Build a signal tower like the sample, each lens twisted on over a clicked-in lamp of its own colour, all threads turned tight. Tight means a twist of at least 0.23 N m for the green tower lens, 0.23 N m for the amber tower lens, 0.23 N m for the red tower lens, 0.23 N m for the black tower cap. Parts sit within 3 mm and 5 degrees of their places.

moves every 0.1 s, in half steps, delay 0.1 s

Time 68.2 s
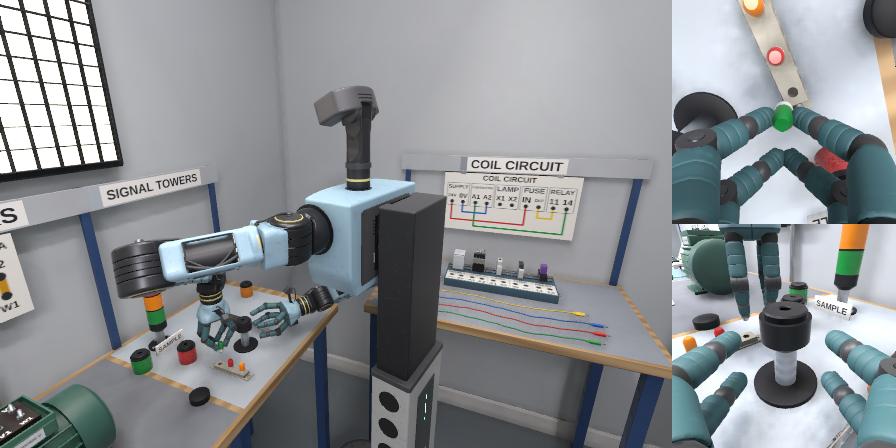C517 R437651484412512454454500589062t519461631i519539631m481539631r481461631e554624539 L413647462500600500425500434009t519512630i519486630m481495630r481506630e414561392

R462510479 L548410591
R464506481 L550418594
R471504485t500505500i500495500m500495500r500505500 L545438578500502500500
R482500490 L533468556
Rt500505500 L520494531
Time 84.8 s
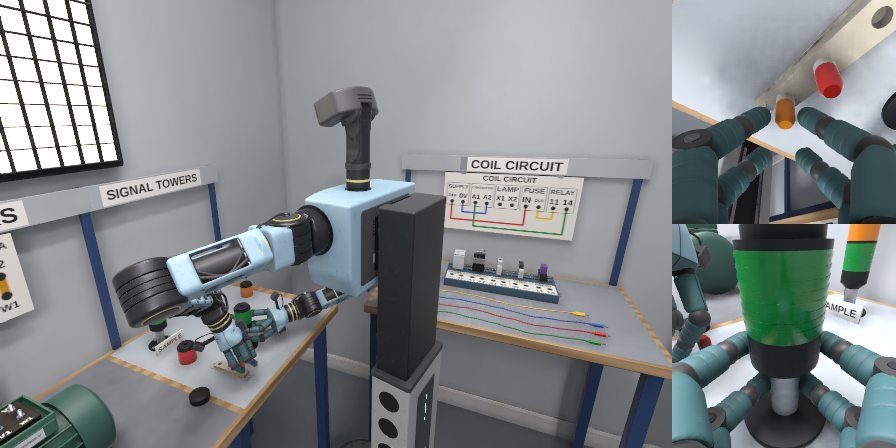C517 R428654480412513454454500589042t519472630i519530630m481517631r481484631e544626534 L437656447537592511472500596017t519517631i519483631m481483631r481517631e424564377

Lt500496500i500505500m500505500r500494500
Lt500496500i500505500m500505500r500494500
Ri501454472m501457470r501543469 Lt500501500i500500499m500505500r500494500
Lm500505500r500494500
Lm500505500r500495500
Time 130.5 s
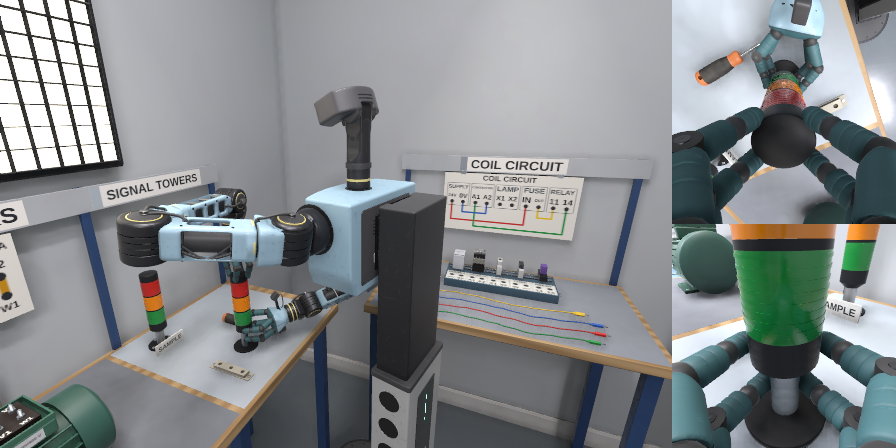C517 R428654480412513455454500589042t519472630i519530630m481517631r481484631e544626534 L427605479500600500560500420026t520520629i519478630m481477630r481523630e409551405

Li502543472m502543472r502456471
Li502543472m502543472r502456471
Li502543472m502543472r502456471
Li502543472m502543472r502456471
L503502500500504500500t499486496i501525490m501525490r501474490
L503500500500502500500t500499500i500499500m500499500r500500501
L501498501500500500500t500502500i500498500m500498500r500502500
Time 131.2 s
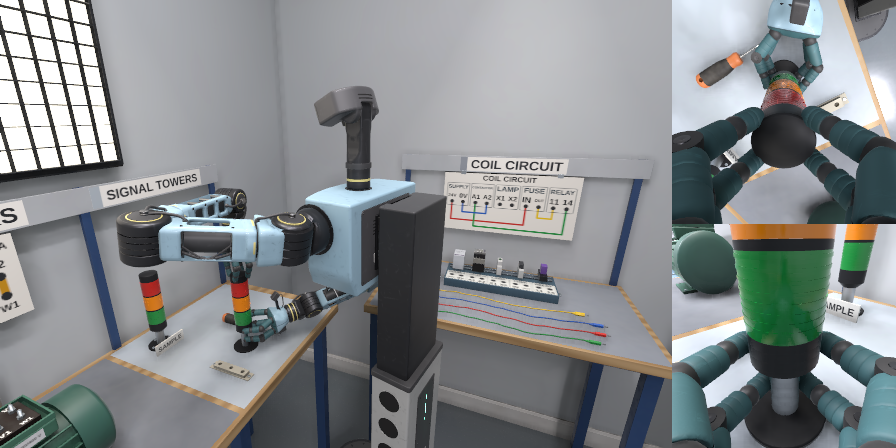C517 R428654480411513455455500589042t519472630i519530630m481517631r481484631e544626533 L427605479500600500558500419026t520520629i519478630m481477630r481523630e409551405

Lt500504500i500496500m500496500r500503500
Rt500517495i500473491m500476490r500525488 L501484501t499506500i500496500m500495500r500505499
Rt500499500i500499500m500499500r500499500 L503460500t499508501i500495501m500494501r500505500
R504498501t500498500i500502500m500502500r500498500 L504436490t498507501m500496501
Rt500496500i500504500m500504500r500496500 L507422474t499503501m500498501r500502501e511472475
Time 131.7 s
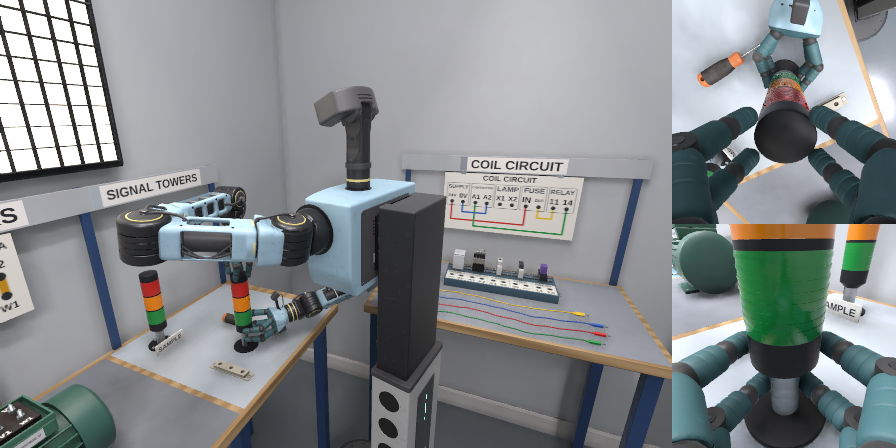C517 R428654480412513454454500589044t519470630i519530630m481518631r481483632e544626534 L427603479500600500559500419039t520527630i519472631m481471630r481529631e409550405

R516498506t500491500i500510500m500516499r500485499 L509424451i500499500
R533496517t500484500i500517501m500525499r500473498 L509436427
R552490525t500490500i500511501m500519499r500480499 L511454419
R567482533t500498501i500503501r500489500 L510468426
R571472537t500503500i500497500m500503500 L508480446
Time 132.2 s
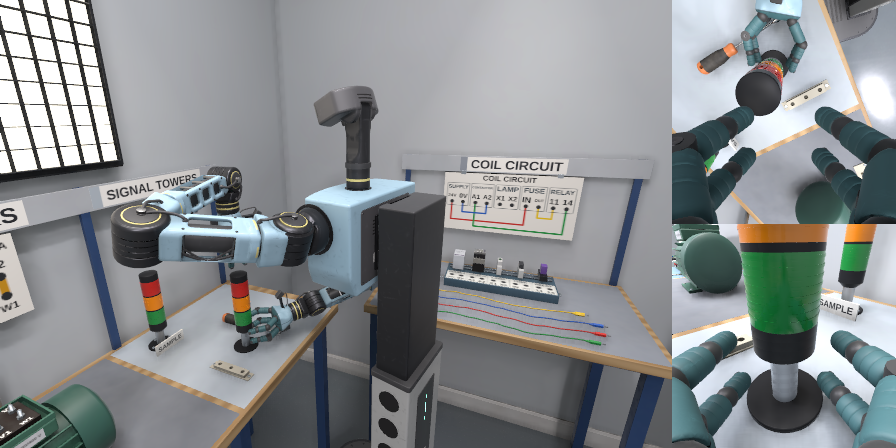C517 R432653482412513454454500589072t519456631i519544631m481538631r481461631e549625536 L428589469500600501558501419044t519530631i519470631m481469631r481531631e414547395

R573466538i500496500 L505490470
R566464535
R555466528
R539474519
R523484510
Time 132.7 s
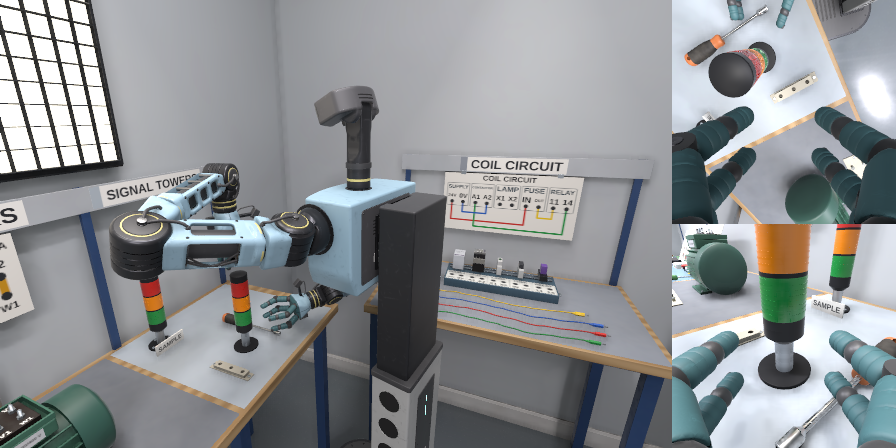C517 R446647489412513454454500589066t519459631i519541631m481541631r481458631e562620545 L429586462500600500558500419044t519530631i519470631m481469631r481531632e417548389

hold
hold
hold
hold
hold
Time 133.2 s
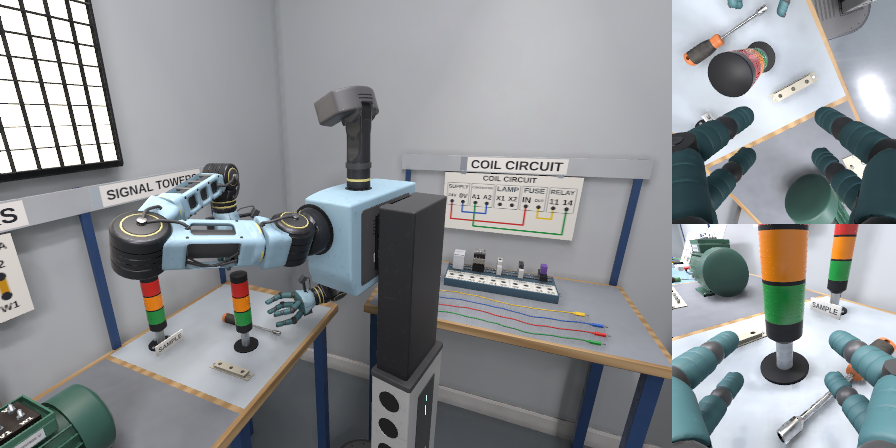C517 R449645491412512454454500589066t519459631i519541631m481541631r481458631e565619546 L429586462500600500558500419044t519530631i519470631m481469631r481531632e417548389

hold
hold
hold
hold
hold
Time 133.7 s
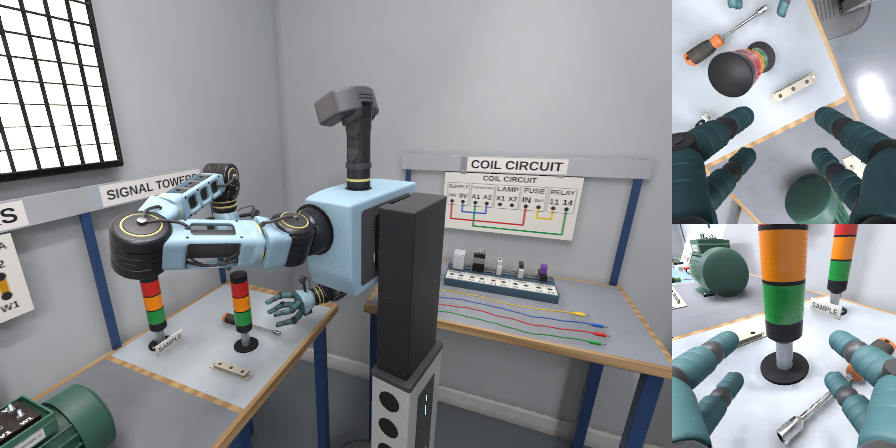C517 R449645491412512454454500589066t519459631i519541631m481541631r481458631e565619546 L429586462500600500558500419044t519530631i519470631m481469631r481531632e417548389

done
